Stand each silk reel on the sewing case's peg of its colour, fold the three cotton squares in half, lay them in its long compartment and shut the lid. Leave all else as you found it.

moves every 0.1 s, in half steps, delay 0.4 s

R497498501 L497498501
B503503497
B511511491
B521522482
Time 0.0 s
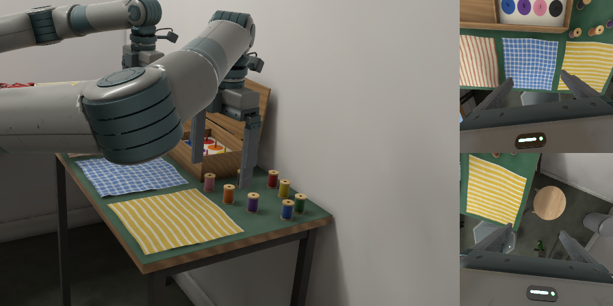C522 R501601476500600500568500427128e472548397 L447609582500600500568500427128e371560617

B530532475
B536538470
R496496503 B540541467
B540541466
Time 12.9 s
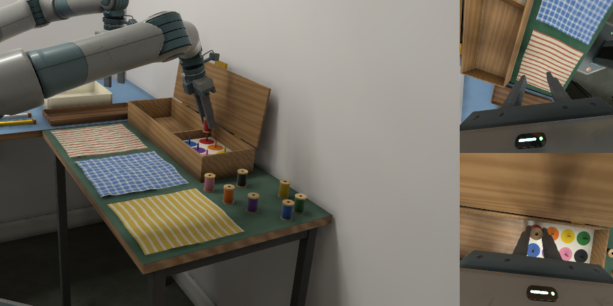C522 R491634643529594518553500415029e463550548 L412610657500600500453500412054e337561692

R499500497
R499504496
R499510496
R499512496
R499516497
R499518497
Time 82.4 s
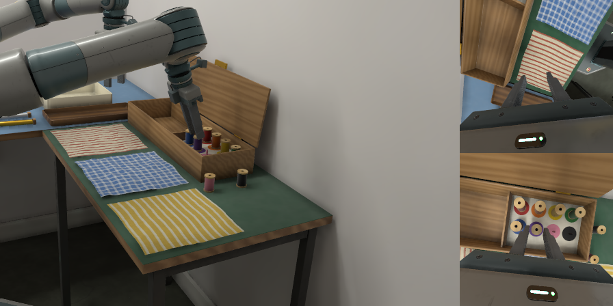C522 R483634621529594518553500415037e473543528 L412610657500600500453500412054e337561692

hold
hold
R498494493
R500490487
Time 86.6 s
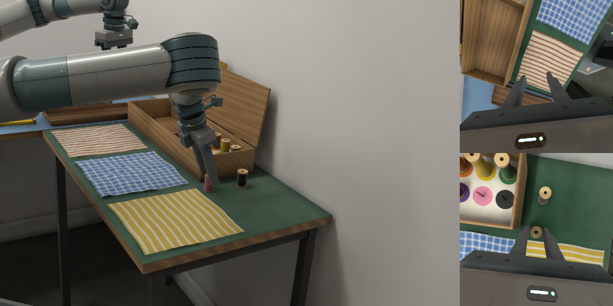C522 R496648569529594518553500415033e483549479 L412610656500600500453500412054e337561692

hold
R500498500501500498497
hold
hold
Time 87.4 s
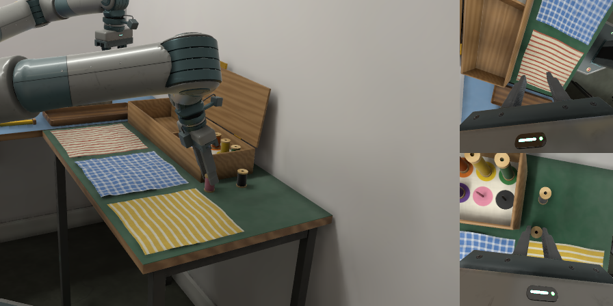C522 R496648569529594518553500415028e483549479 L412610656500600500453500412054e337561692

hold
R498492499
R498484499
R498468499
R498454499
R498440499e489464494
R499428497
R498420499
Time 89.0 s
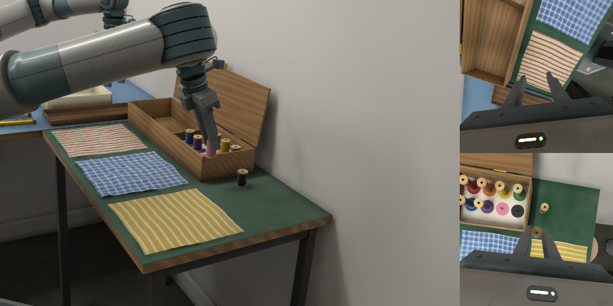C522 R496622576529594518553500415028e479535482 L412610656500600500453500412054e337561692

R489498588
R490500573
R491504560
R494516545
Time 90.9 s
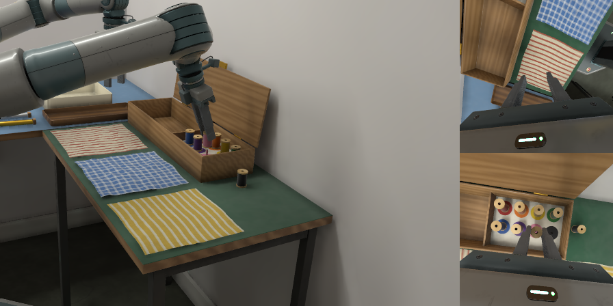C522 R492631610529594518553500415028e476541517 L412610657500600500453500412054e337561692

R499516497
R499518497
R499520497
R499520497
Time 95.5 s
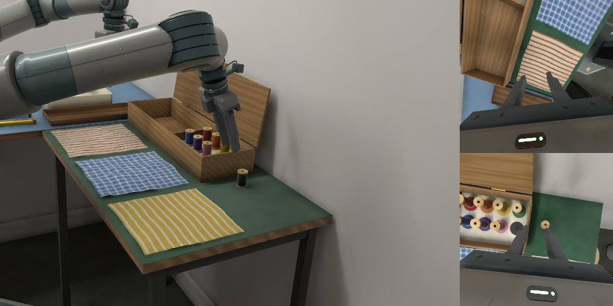C522 R511629581529594518553500415044e482542487 L412610656500600500453500412054e337561692

R514552507
R512550507
R511542506
R507532505
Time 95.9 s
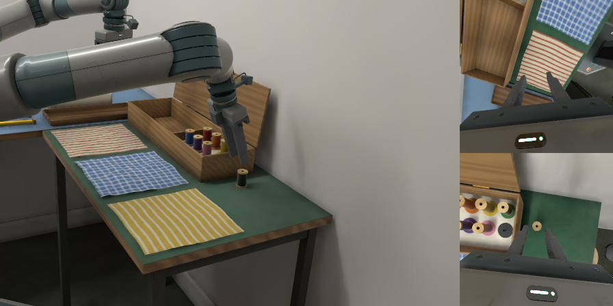C522 R516637579529594518553500415044e483547487 L412610656500600500453500412054e337561692

R503520503
R502510501
hold
hold
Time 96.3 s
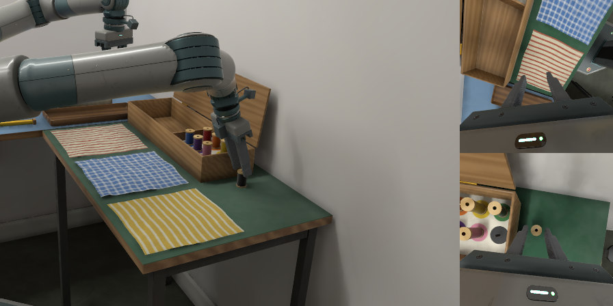C522 R518646580529594518553500415044e484552490 L412610656500600500453500412054e337561692

R499498497500500500497
hold
R499498497500500500497
hold
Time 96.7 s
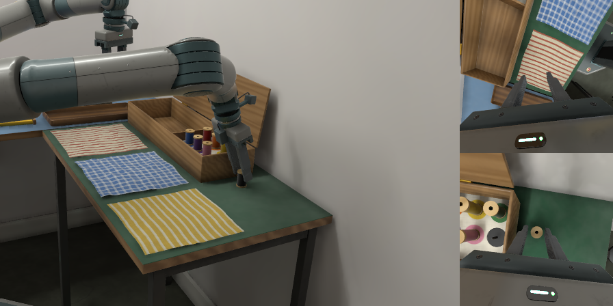C522 R519648580529594518553500415044e484553490 L412610656500600500453500412054e337561692

R498496499500500500497
hold
R500496500500500500497
hold
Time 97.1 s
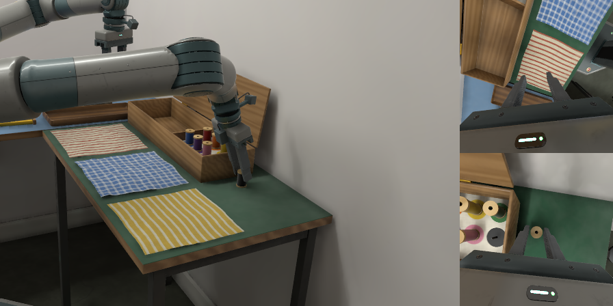C522 R519648580529594518553500415038e484553490 L412610656500600500453500412054e337561692

R499498497501500498497
hold
R499498497500500500497
R498498499
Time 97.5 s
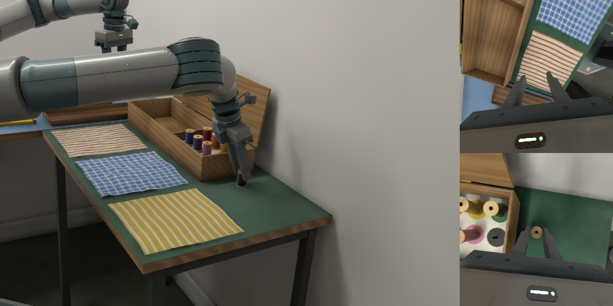C522 R519648580529594518553500415032e484553490 L412610656500600500453500412054e337561692

hold
hold
hold
R499492497
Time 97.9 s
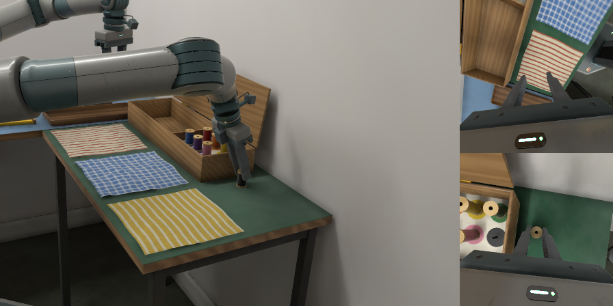C522 R519648580529594518553500415028e484553490 L412610656500600500453500412054e337561692

R499482497
R498466499
R498452499
R498436499
R498422499e489462494
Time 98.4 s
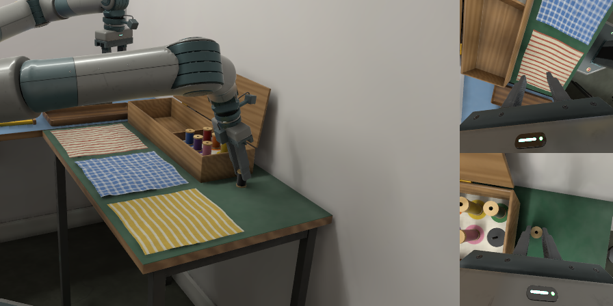C522 R519647580529594518553500415028e484552490 L412610656500600500453500412054e337561692

R496414501e489458496
R492414505e487456502
R473428522
R454446539
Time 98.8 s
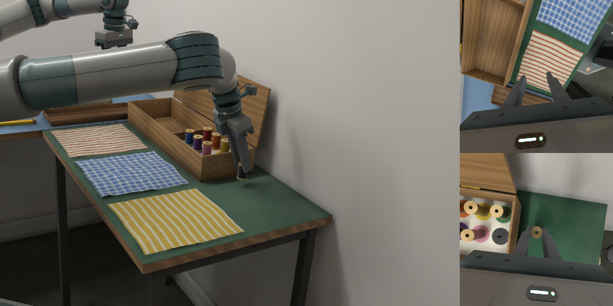C522 R519638580529594518553500415028e483547488 L412610656500600500453500412054e337561692

R438468554
R431486560
R435496557
R444502548
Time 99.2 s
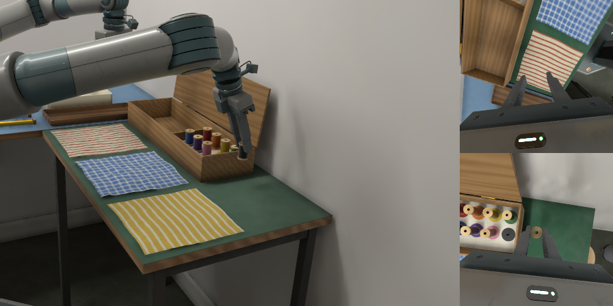C522 R516624583529594518553500415028e481540490 L412610656500600500453500412054e337561692

R458514534
R470526523502500501500e498508533
R483536513
R492540504
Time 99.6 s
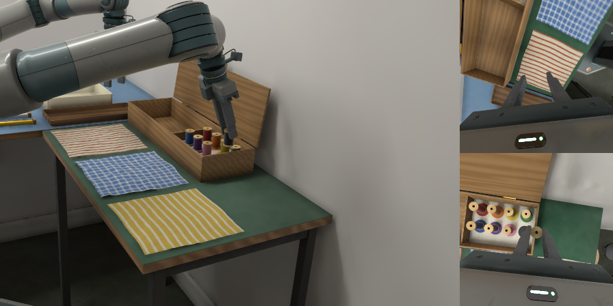C522 R505622593529594517553499415028e479537500 L412610657500600500453500412054e337561692

R496536499
R499524497
R499512497
hold
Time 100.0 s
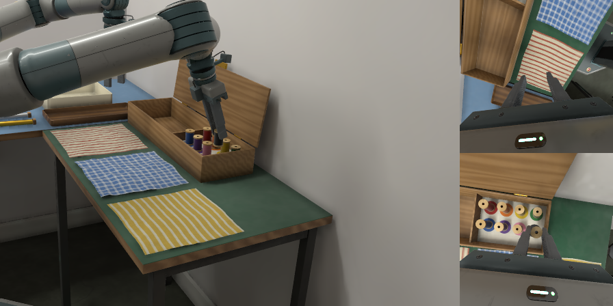C522 R500627598529594518552500415028e479539504 L412610657500600500453500412054e337561692

hold
hold
R501502498
R501504498
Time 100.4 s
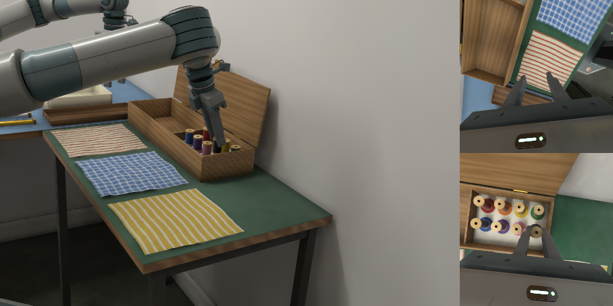C522 R500631598529594518553500415028e480541505 L412610657500600500453500412054e337561692

R500508500
R500512500
R500516500
R499518497
R499518497
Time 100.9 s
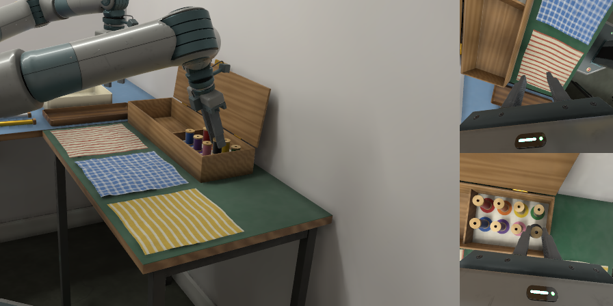C522 R500632598529594518553500415028e480541505 L412610657500600500453500412054e337561692

R499520497
R499518497
R499516497
R499510497
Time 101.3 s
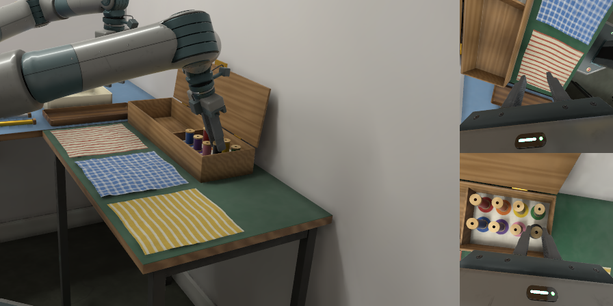C522 R500635598529594518553500415028e480543505 L412610657500600500453500412054e337561692

R499508497
hold
hold
hold
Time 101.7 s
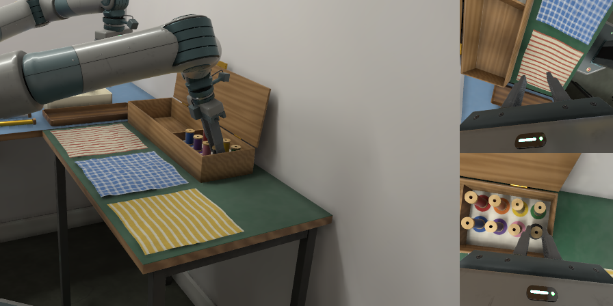C522 R500639598529594518553500415028e481545506 L412610657500600500453500412054e337561692

R499498497500500500509
hold
hold
hold
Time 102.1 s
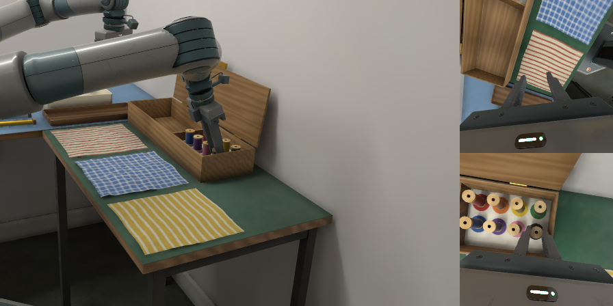C522 R500640598529594518553500415028e481546506 L412610657500600500453500412054e337561692

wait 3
R499494497
R497488497
R493480495
R490472492
R490470492
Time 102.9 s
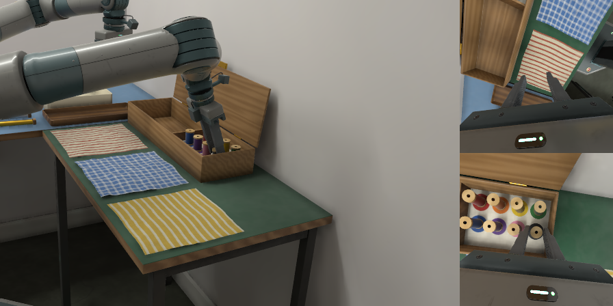C522 R500640598529594518553500415037e481546506 L412610657500600500453500412054e337561692

R490470492
R491476495
R493482495
R497490497
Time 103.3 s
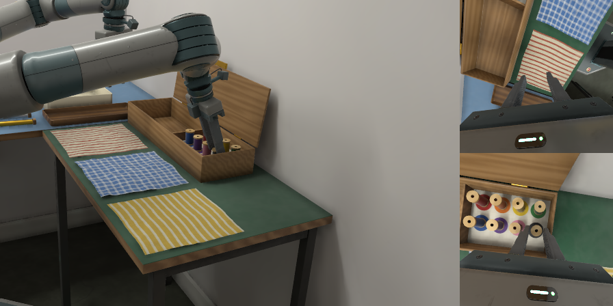C522 R499636597529594518553500415037e480543504 L412610657500600500453500412054e337561692

hold
hold
E502501
E519509
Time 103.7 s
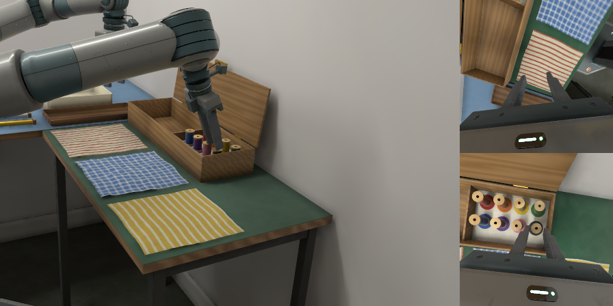C522 R498632596529594518553500415037e480541503 L412610657500600500453500412054e337561692

E547522
E575536
E590543
E582539
E556527
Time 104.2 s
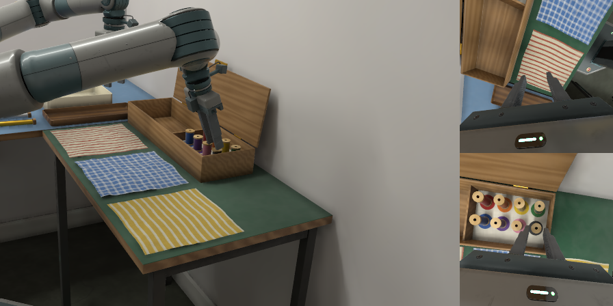C522 R498632596529594518553500415037e480541503 L412610657500600500453500412054e337561692

hold
hold
hold
hold
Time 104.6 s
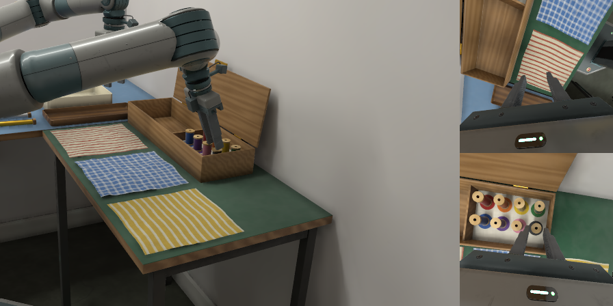C522 R498632596529594518553500415037e480541503 L412610657500600500453500412054e337561692

hold
hold
R493494498500502500500 L496500498500502500500
R487490501501506501503e494492511 L493502501500504500497
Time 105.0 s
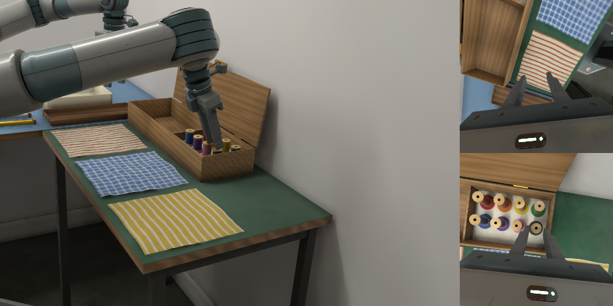C522 R498632596529594518553500415037e480541504 L412610657500600500453500412054e337561692

R476484507501512504500 L486506505500508500500
R466480508503516506504 L477508511500512500500
R455474510503522509500 L470514515500516500497
R446472513504526510500 L469518516500518500495
R439474517504530513500 L470518515500516500500
R439480517503532511503 L471518514500516500500
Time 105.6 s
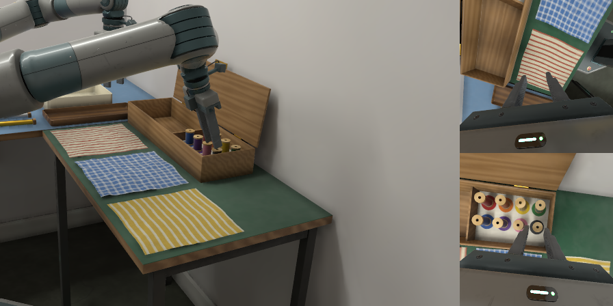C522 R495631597528594517549501413043e479539505 L411611657500600500450500414051e335562692

R437486518503534511500 L474518511500514500500
R435494518501534510500 L474518508500514500500
R432500518503536509500 L480514505500512500500
R429504518503538509500e479490553 L486510503500510500500
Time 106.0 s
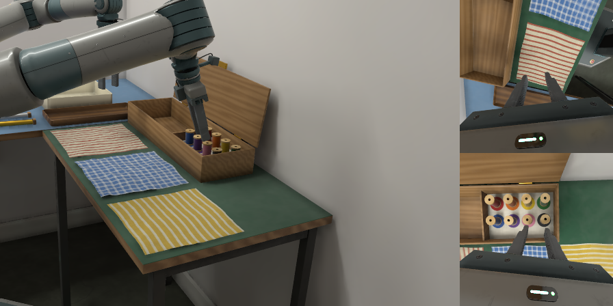C522 R485626600525596515533506406046e476536510 L405614661500600500441500419046e328565694

R429506518501538510500e478490555 L489510503500506500500
R429506521501538510500 L487510501500506500500
R429508521501538510500 L486512503500508500500
R427508520501540510500 L483514502501510501500
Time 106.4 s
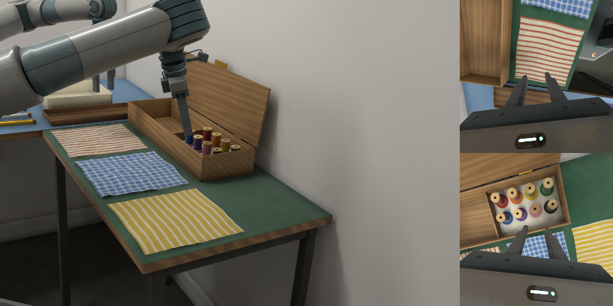C522 R474626604522597511511508401046e473533518 L401617662500600500435500424046e324567694

R427508520501540510500 L482516504503512500500
R426506521501538510500 L480518505501512499500
R427506522501538507500 L480518505500512500500
R427506522501538507500 L482516504500510500500
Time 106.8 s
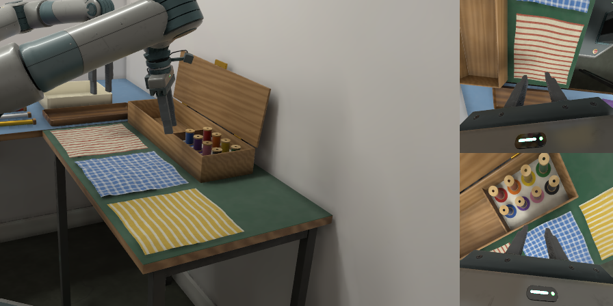C522 R461627608518598506486509401046e469532527 L399620663500600499431500428046e321568695

R429506521501538510500 L482516504500510500500
R427506520501538510500e472500543 L484514504500510500500
R427506520501538510500 L486514503500510500500
R427506522503538509500 L486512503500508500500
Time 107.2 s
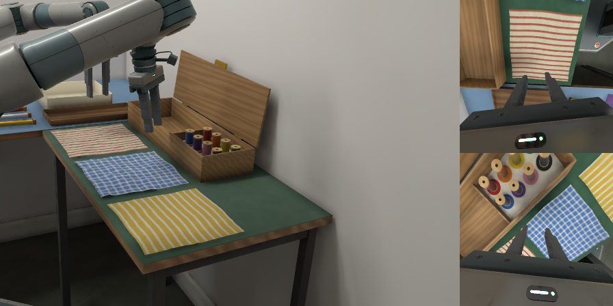C522 R448629612514599502462508408046e464532537 L396623665500600500426500433046e317570695

R427506522503538509500 L486514503500508500500
R430506520503538509500 L487514501500508500500
R437508518503534509500 L486520503500508500500e487502498
R444512517501528507500 L484526504500510500500
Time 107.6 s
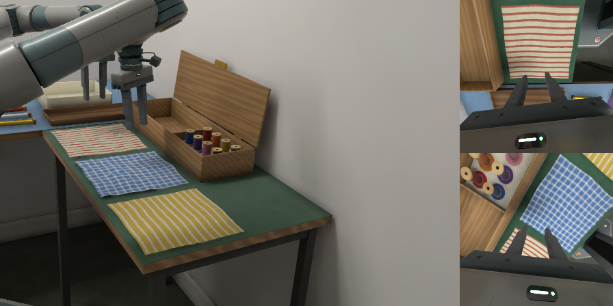C522 R435630616509600500441505420046e459531544 L393627666500600500422500438046e314571695

R450520517501524507500 L483534505501510499500
R453528517500522506500 L482542504501510499500
R463540516501518504500 L486548503500508500500
R471550516501512504500e484530535 L490550501500506500500
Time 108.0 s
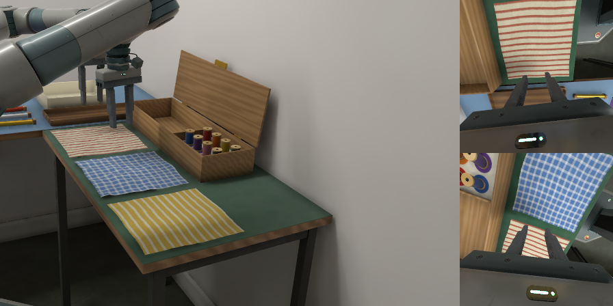C522 R423632621504600500424503435046e454532550 L390630667500600500419500442046e311572695

R481554512501506501500e488534531 L494550500
R487552510e489532527 L497548497
R493540507 L500538497
R496526504 L500526497
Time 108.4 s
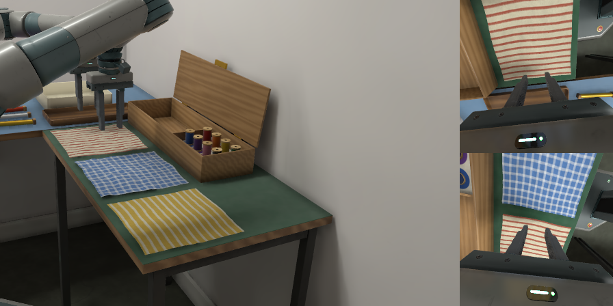C522 R415638624501600499416500446046e451536556 L388638668500600500415500447046e307576695

R497514500 L500512497
hold
hold
L499498499
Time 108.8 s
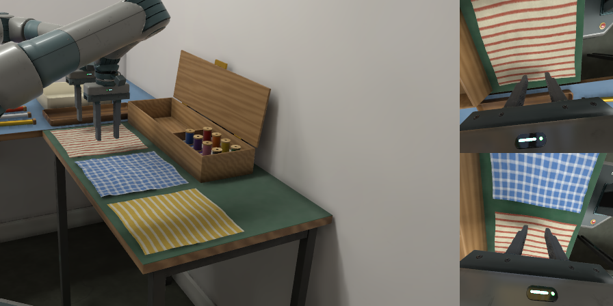C522 R413647626500600500415500447046e449540560 L387647668500600500415500447046e307578694

hold
hold
hold
hold
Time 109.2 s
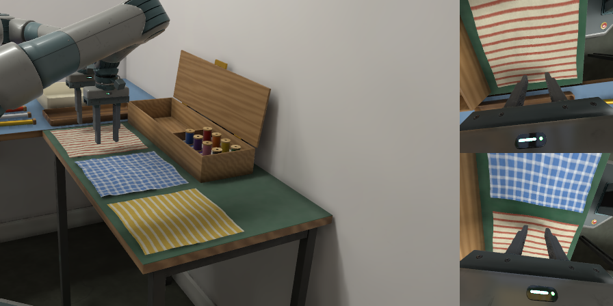C522 R412648627500600500415500447046e449541561 L387648668500600500415500447046e306579694

R502496496
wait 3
R499502499 L500502497
R500506500 L500506497
R501514499 L500512497
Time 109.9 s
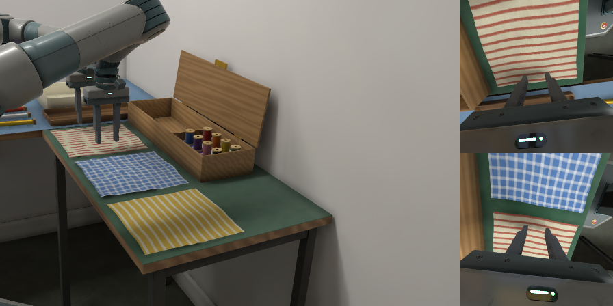C522 R413648626500600500415500447046e449541560 L387648668500600500415500447046e306579694

R501516499 L501514499
R500520497 L501518499
R500520497 L503518497
R500518497 L502518496
R501514499 L500514497
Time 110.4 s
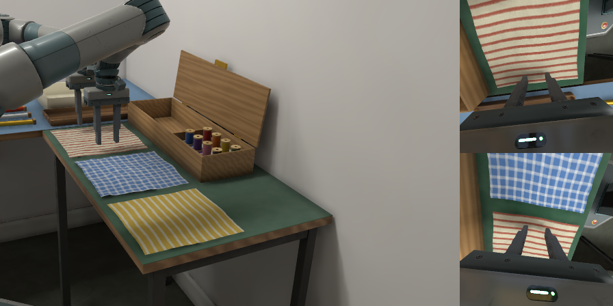C522 R413650627500600500415500447046e449542561 L387650668500600500415500447046e307580694

R500510500 L500508497
R499506499 L499506499
R499504499 L500504497
R500504497 L499504499
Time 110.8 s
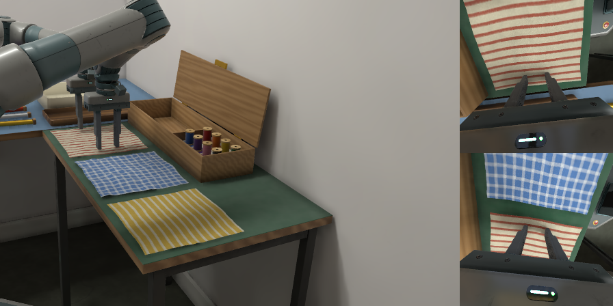C522 R413653627500600500415500447046e449544562 L388653668500600500415500447046e307581694

hold
hold
hold
R500502497 L500500497
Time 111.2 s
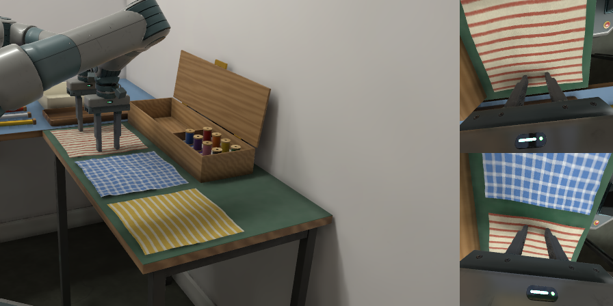C522 R413655627500600500415500447046e449545562 L388655668500600500415500447046e307582694

L500502497
hold
R500502497500500500495 L500502497500500500494
hold
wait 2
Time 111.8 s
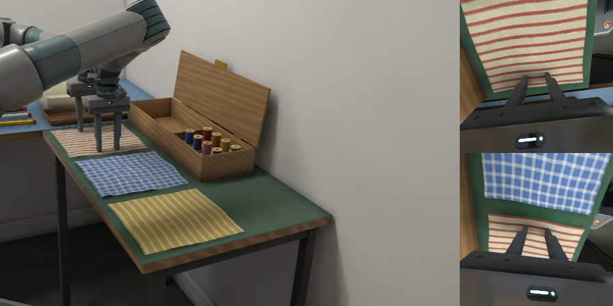C522 R413655627500600500415500447046e449546562 L388655668500600500415500447046e307582694

R500502497500500500495 L501502499500500500495
hold
R500502497500500500495 L500502497500500500495
hold
L499502499
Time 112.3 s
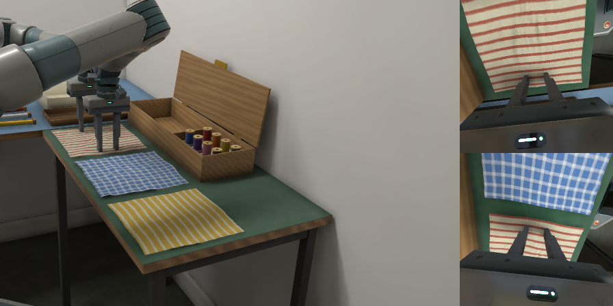C522 R413655627500600500415500447036e450546562 L388655668500600500415500447036e307582694

hold
hold
hold
hold
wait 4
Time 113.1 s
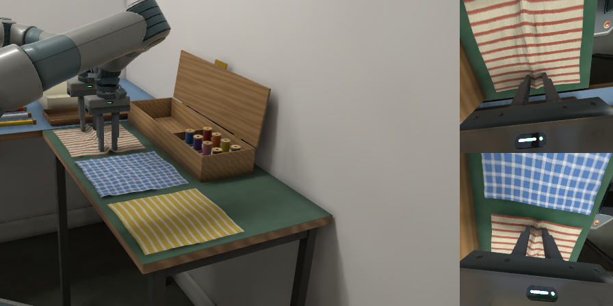C522 R413655627500600500415500447031e450546562 L388655668500600500415500447031e307582694

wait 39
R500502497500500500494 L499502499500500500495
hold
hold
hold
R500502497500500500495 L500502497500500500495
hold
hold
hold
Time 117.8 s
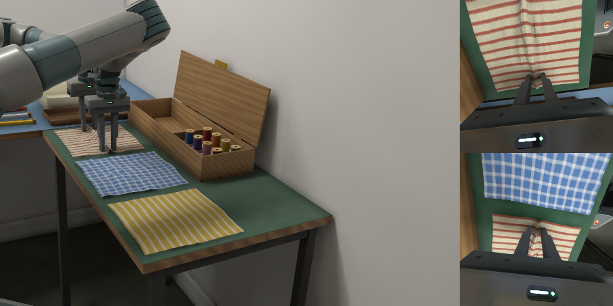C522 R413655627500600500415500447026e450546562 L388655668500600500415500447026e307582694

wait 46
R499502499500500500495 L499502499500500500494
hold
hold
hold
R500502497500500500495 L500502497500500500495
